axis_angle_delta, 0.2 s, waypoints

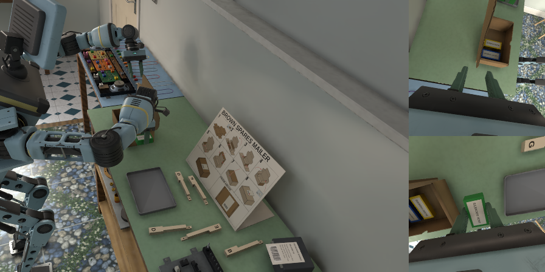R 570 -209 111, -1 -1 -100, -3 -100 1, 39. L 656 164 205, -1 -54 -84, -100 2 0, 41. Base. Camera 174 -1268 1017, 44 66 -61, 88 -45 14

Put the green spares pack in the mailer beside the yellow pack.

right position: 0.9 7.3 -0.3; rotation: 0.74 -0.29 0.61 0.4; gripper: 3.7
left position: 0.0 0.0 0.0
base: 0.0 0.0 0.0
